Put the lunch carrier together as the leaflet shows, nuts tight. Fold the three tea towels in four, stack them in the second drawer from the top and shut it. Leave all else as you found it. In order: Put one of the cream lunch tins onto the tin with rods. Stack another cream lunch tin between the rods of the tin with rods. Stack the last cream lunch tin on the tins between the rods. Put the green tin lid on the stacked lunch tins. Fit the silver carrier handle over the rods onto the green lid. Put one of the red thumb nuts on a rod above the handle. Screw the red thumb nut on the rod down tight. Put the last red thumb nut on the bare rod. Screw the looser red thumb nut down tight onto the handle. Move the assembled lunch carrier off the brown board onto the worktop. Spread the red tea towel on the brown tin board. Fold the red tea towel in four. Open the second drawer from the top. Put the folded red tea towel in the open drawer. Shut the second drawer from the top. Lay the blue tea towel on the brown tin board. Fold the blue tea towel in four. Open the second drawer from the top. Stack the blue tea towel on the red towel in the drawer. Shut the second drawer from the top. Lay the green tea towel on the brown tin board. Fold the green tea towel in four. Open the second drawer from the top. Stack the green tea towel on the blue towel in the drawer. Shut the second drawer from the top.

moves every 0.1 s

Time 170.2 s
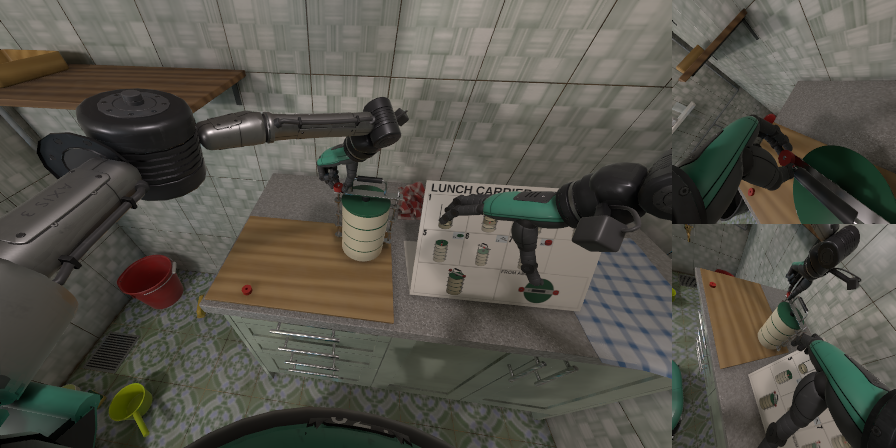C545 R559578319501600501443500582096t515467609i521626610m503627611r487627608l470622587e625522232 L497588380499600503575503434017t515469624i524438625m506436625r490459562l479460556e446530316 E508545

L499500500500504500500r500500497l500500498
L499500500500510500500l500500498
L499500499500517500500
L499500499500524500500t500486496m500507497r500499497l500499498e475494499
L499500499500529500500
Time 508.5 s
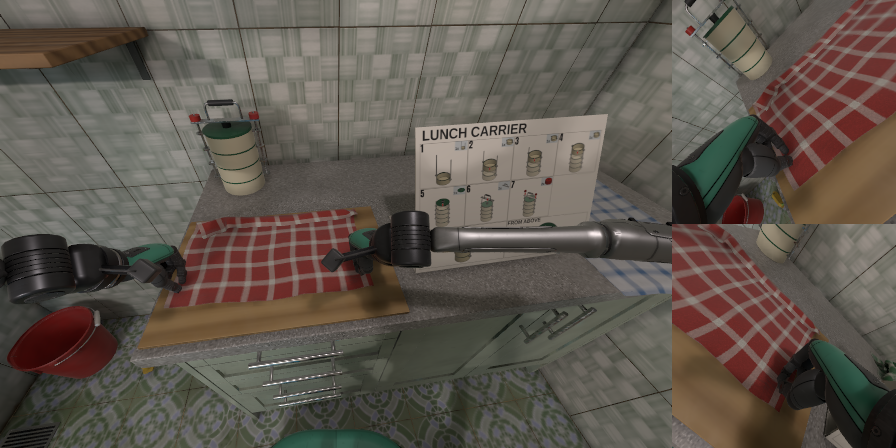C544 R510605330501600499469501595000t513545621i517552623m507545563r490541557l479541552e599541287 L414604321500600499496499400000t515456625i515438625m506457574r490460566l479461559e371512238 E500540

Rt502497504i499504503m500499511r500499509l500498508 Lt501493497i501506499r500500499
Lt503480490i503519493m500500497r500500497l500500498
Rt502499503i499503503 Lt505467481i506531485l501500497
Rt502502501i500499501 Lt505469480i507532482m500500497r500500497
Rt502504500i500497500 Lt504471481i506531483m500500497r500500497l501499497
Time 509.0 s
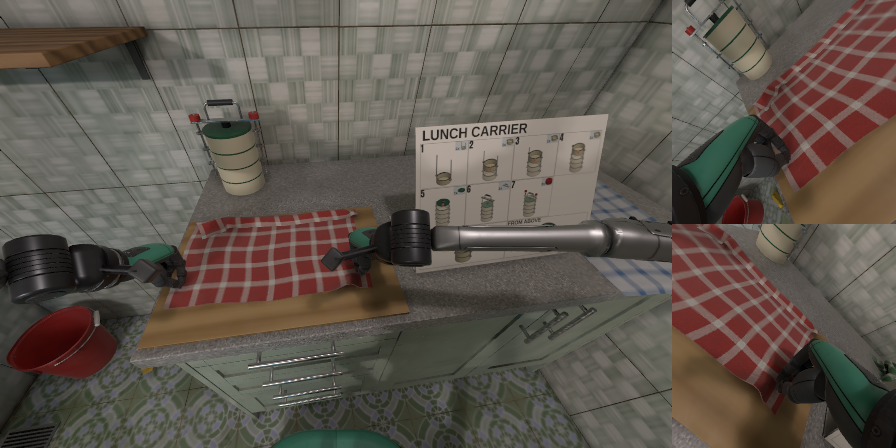C544 R510605330501600499469501595000t513543624i517553626m506544574r490540566l479539560e600540287 L414605321500600499496499400000t515449621i516441624m506456571r490460563l479461557e371513237 E500540

Ri500496500 Lt500504503i500500502m500500503r500500503l500500503
Rt502504500i500495499 Lt501501500i501504499m500500503r500500503l500500503
L500503499t503485492i503518493m500500501r500499501l500500501
Ri501494498 Lt500501500i500501500m500500501r500500501l500500501
Rt504518494i504481493m500500498r500500498l500500499 Lt500499500i500503499
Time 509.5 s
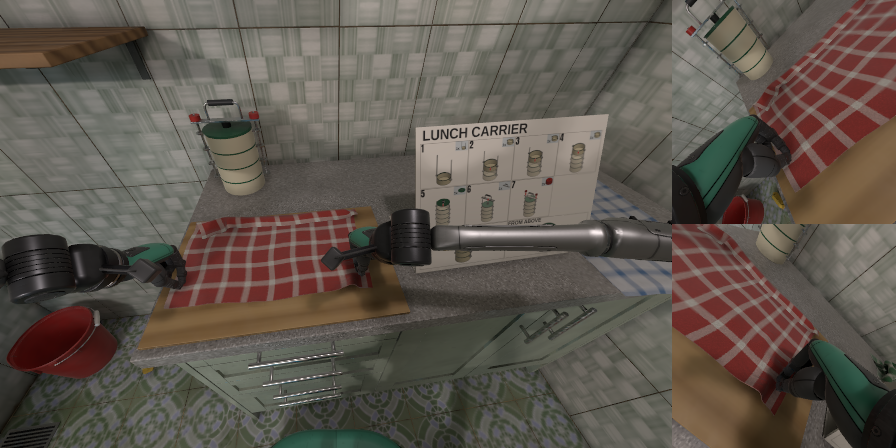C544 R510605330500600499469501595000t513543625i516553626m506544574r490540566l479539560e600540287 L414604321500600499496499400000t515452623i516441625m506457573r490460565l479461559e371513237 E500540

Rt506532485i507468483m500500497r500500497l501500497 Lt502487493i502516494m500500499r500500499l500500499
Rt508542477i509460475m500500497 Lt504471483i505529485m500500497r500500497l501500497
R501503500m500500497r500500497 Lt505468480i507533482
Rm500500497r500500497l501500497 Lt505470481m500500497r500500497l501499497
Rt512539478i508464476m500500497 Lm500500497r500500497
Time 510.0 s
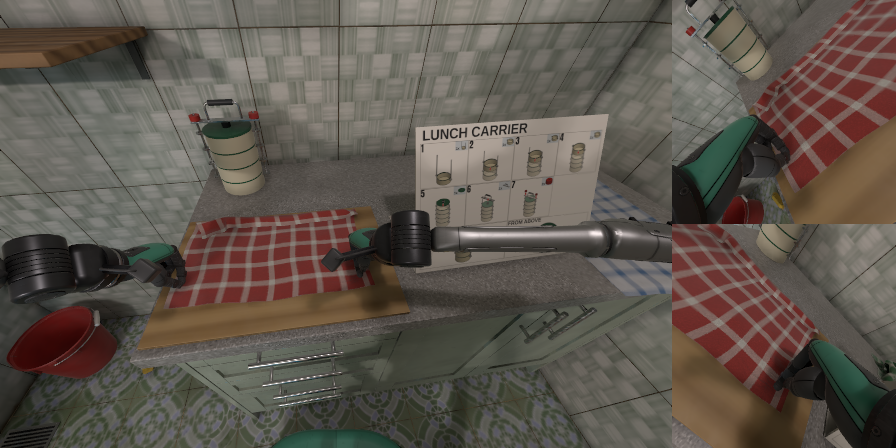C544 R510605330501600499469502595000t508552622i519538621m506546570r490540562l479539556e600540287 L414604321500600499496499400000t514449622i516441624m506456571r490460562l479461556e371513237 E500540

Rt512534481i506475481m500500497r500500497 Lm500500497l500500498
Rm500500497r500500497l500500498 Lm500500497r500500497l500500498
Rm500500497l500500498 Lm500500497l500500498
Rm500500497r500501498l500501498 Lm500500497r500499497l500499498
R500500500 L500500500500500500500m500500497l500499498
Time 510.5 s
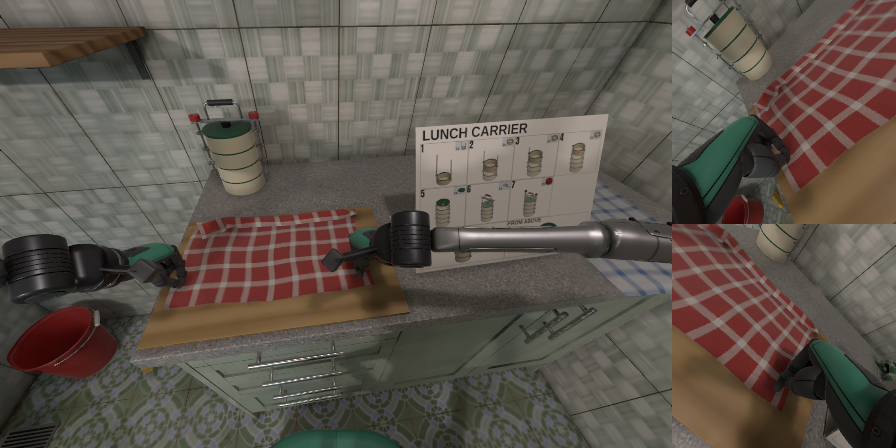C544 R510605330501600499469501595000t507554621i519537619m506549569r491540558l479540552e600540287 L414604321500600499496499400000t514449622i516441624m506456566r490460558l479460552e371513237 E500540

Ri505477483r499501499l500501499 Lm500500497
Rm500499498r499501499l500501499 Lm500499498r499499499l500499499
Lm500499498
Rr500501499l500501499 Lr499499499
Ri506476482r500501499 Lr500498499
Rr500501499
Rr500502499
Rt513531482
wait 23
Rt512526486i504481487m500499499r500500501l500500501 Lt505476485i506529485m500500501r500500501
R500499500t509504497i500501499m500498500r500499502l500500503 L500499499t503495496i503514494m500500502r500502503l501502502
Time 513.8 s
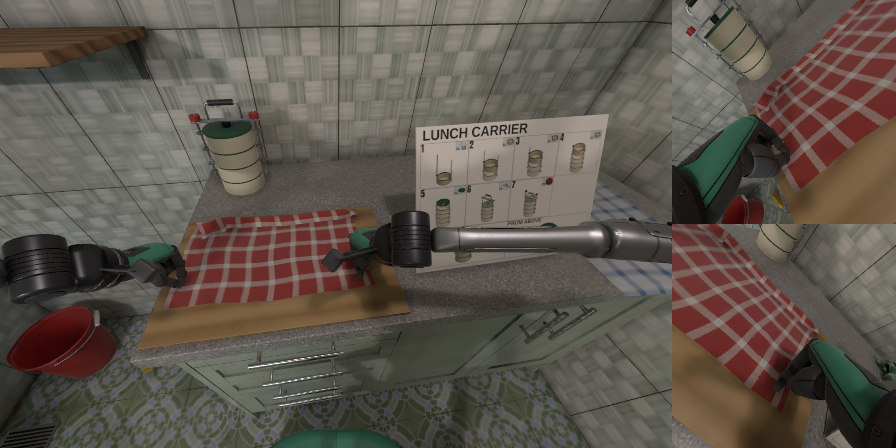C544 R510605330501600499469501595000t507554621i519538620m506549569r490543556l478541551e600540287 L414604321500600499496499400000t514450622i516442624m506455563r490457556l478458551e371513237 E500540

R500498499t507483502i497521505m500496502r500498505l501498507 L500498498t501520502i500495500m500501506r500503506l500501504
R500497499t505471503i496531505m500494505r500497508l500499505 L500498498t500527503i499487501m500501506r500502508l500502505
R500496499501500500500i497528505r500498507l500499503 L500497498501500500500m500501505r500501507l500501504
R500496498t505475504i497525505m500499501l500500502 L500496497l500500502
R500496498t504489501m500500501r500500502 L500496496m500500502l500500502
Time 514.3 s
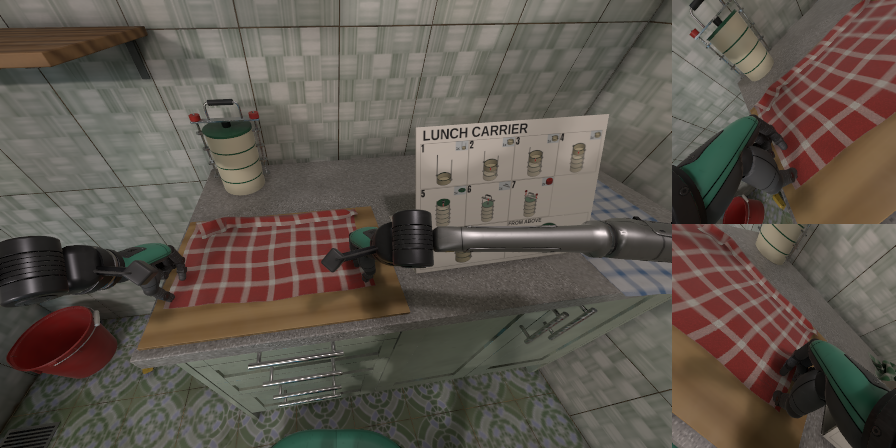C544 R510604329501600500470501595016t512525624i516568625m506544573r490540565l478540558e600540287 L414603320500600500496500400019t515476625i515429625m506456570r490460565l478460557e372510236 E500540

R500496498 L500496497m500500502
R500496498501500501500r500500501l500500501 L500496497501500500500m500500502
R500496498 L500497497m500500502l501500502
R500496498 L500497496m500500502
R500496498l501499501 L500496497m500500502
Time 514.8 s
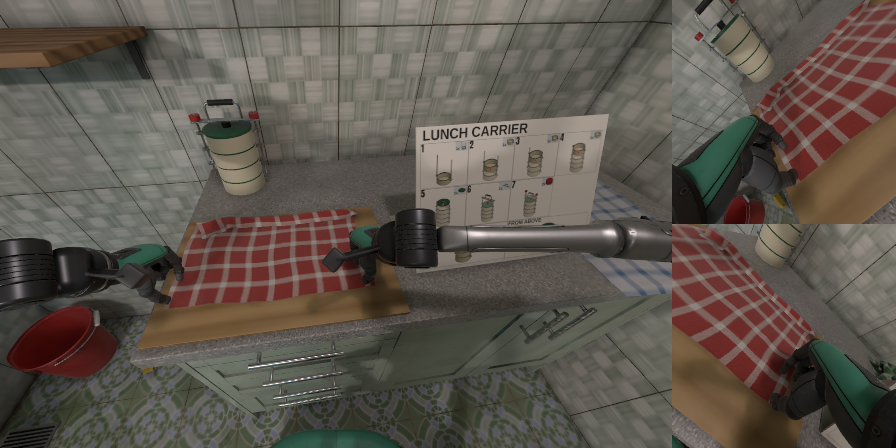C544 R510602328500600500470499595020t515522624i515571626m506544574r490540566l478540559e601539286 L414601318500600501496501400020t515477625i515429625m506456572r490460566l479461559e373507235 E500540

R500496498 L500496497501500500500m500500502
R500496498501500500500 L500497497
R500496499 L500497497
R501497499 L500497497
R501498499 L500498498
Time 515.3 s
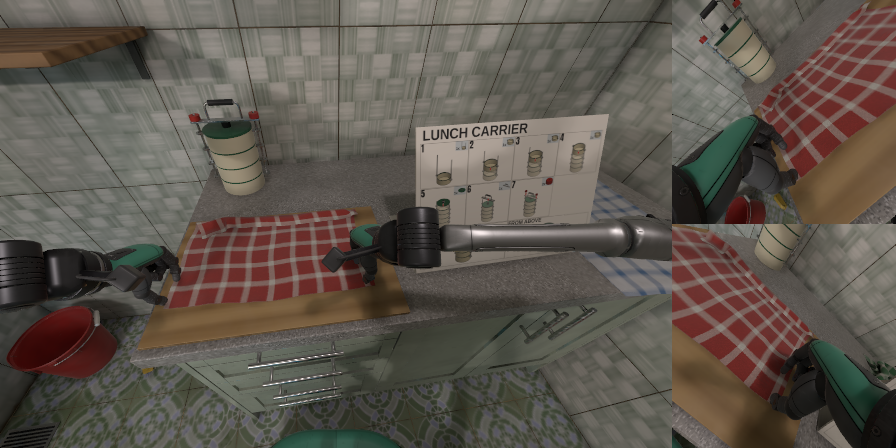C544 R511600328500600501470499595020t515522624i515571626m506544574r490540566l479539560e601539286 L414600317500600502496502400020t515477625i515429625m507457574r490460566l479461560e374504233 E500540

hold
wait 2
R499500500
R499501501 L501501500
R499504502 L501504502
R499506503 L501506503
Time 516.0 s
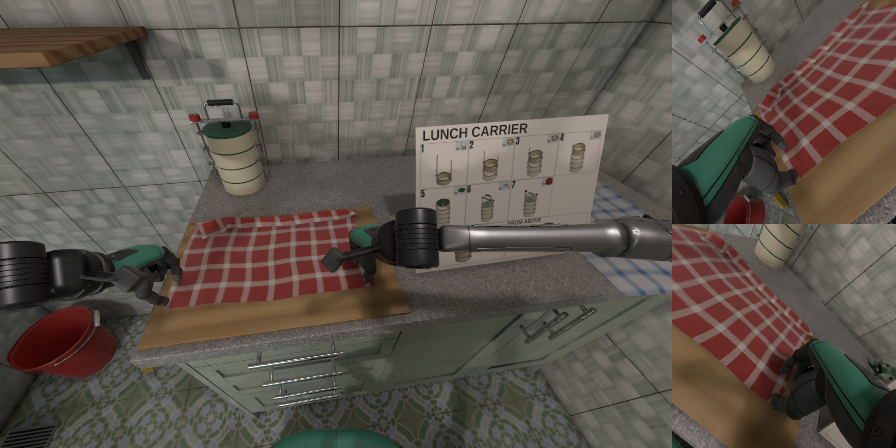C544 R510601328500600501470499595020t515522624i515571626m506544574r490540566l479539560e601539286 L415601317500600502496502400020t515477625i515429625m507456574r490460566l479461560e373505234 E500540

R499507504 L501507503
R498507503 L502507504501500500500
R498506502 L501507503
R499505501 L500506500
R500504500 L500504499
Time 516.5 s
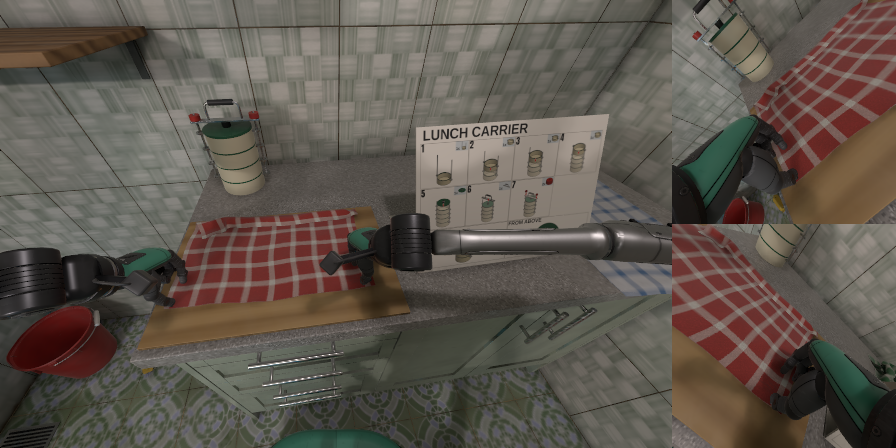C544 R510604329500600501469499595020t515522624i515571626m506544574r490540566l479539560e600541287 L415604318500600503496503400020t515477625i515429625m507456574r490460566l479461560e372511235 E500540

R501504499 L501503500
L500504500
R500503500 Lt502501500
Ri499500499 L499505500t502501500
R500503501500500500500
Rt500499501 L500504500
Rt500501500i500498500 Lt501498500i500502500
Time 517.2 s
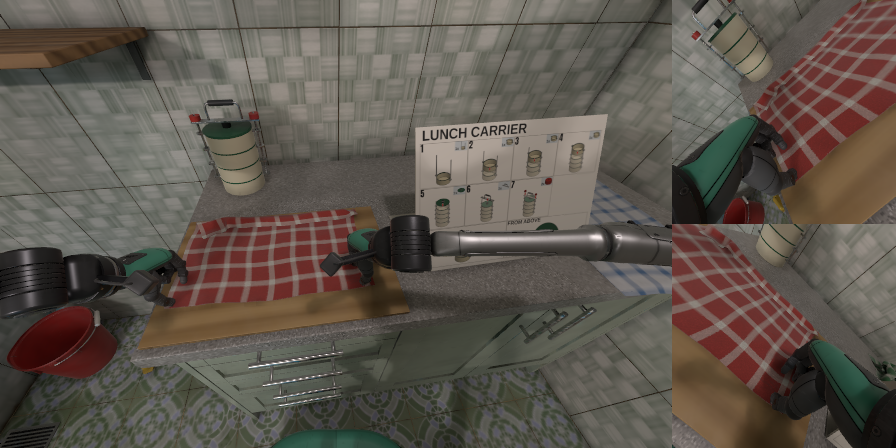C544 R509605330499600501469498595020t515523624i515571625m506544574r490540566l479539560e600541287 L415604319500600502496502400019t514477624i515429625m507456574r490460566l479461560e371511235 E500540

Rt501509499i501491499m500500498r500500498l500500499 Lt502491498i501510498m500500498r500500498l500500498
R501503500t502516496i503483496m500500497r500500497l500500497 Lt502483496i502517496m500500497r500500497
Rt502519495i502482495m500500497 Lt503481495i502517495m500500497l501500497
Rt502519495i502486496m500500497r500500497l501500497 Lt503478494i502515495m500500497r500500497
Rt499491503i498512504m500500502r500500502l500500502 Lt500509503i498489504m500500502r500500502l500500502
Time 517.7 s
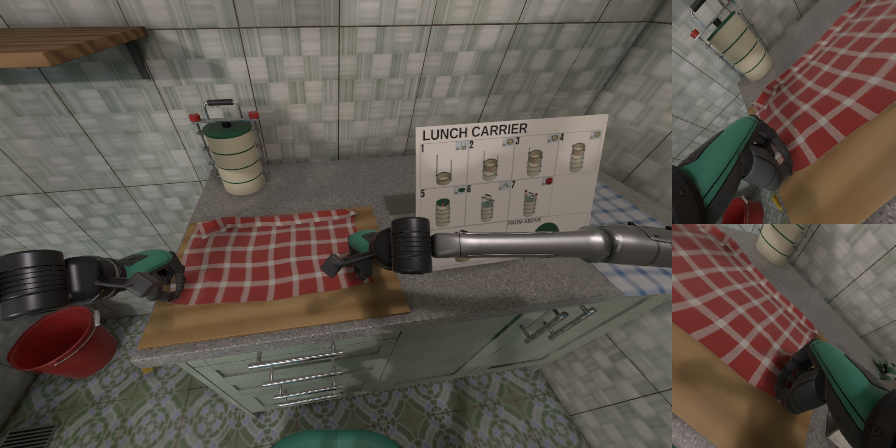C544 R510605329500600501469499595000t516539620i517552621m506544571r490540563l479539557e600541287 L415605318500600502496502400000t516461620i518448620m507456571r490460563l479460557e371512235 E500540

Rt499485505l500500502 Lt499516505r500500502l500500502
Rt499483504m500499503l500500503 Li498486504m500500502r500499503
Rt499485503i499509501m500500502 Lt499516503i498487502m500500502r500500502l500500501
Rt499486502i499506500 Lt499515502i498490501
Rt499487502i499506500 Lt499516502i499491501
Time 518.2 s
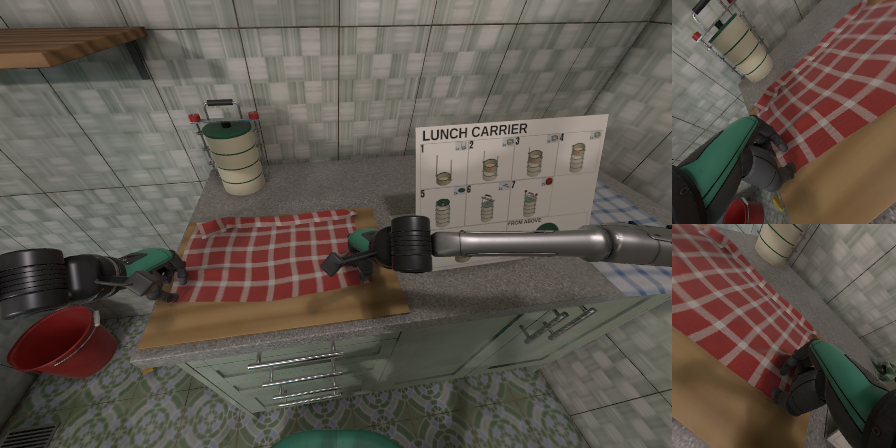C544 R509605330499600502469498595012t516529624i515569625m506544574r490540566l479539559e600541287 L415605319500600503496503400010t516469623i515433625m507457574r490460566l479461559e371512235 E500540

Rt498487502i499503501 Lt499516502i499494501
Rt498487502i500499500 Lt499516502i499494501
R500500499500500500500i500497500 L500500499500500500500t499516503
Rt498488501 Lt499516503i499497501
L500501499t499513502i500501500
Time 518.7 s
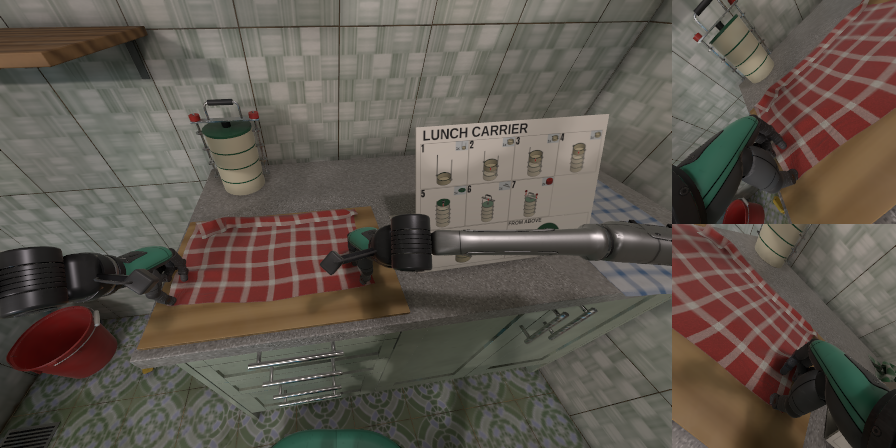C544 R509604330499600502470498595020t514521625i515568626m506544574r490540566l479539559e600541287 L415604319500600503496503400021t515478625i514427626m507457574r490460566l479461559e371512235 E500540

R500501499 Li501504500
Rt500496500 Lt500508500i501505499
Rt500497500 Lt500506500
R501501498t500505500i500495500 Lt500494500i500506500
R501502497t501507500 L500504496t500493499i500505500
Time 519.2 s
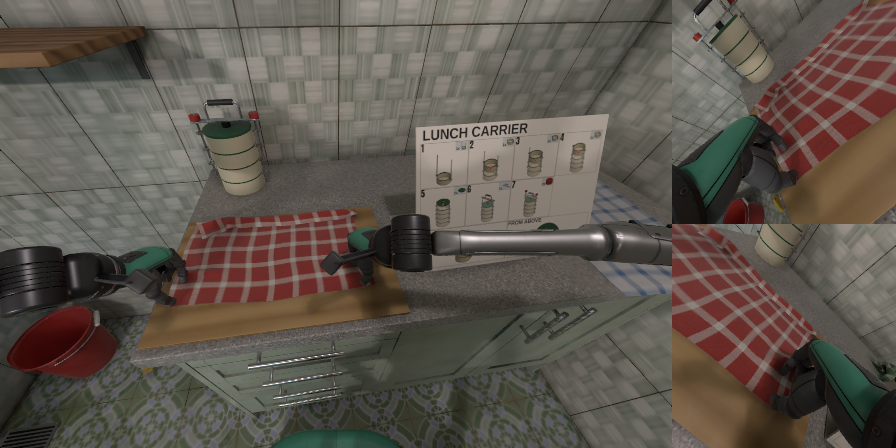C544 R509604330499600502469498595018t514522625i515566626m506544574r490540566l479539559e600541287 L415604319500600503496503400017t514478625i515434626m507457574r490460566l479461559e371512235 E500540

R501503497i500494500 L499505495t500492499i500505500
Rt501507500i501494500 L499505497t501492499i501506500
Rt501507500i501494500 Li501506500
Rt501507500i501494500 Li501506500
Rt501503499i500494500 Lt501501500i500506500
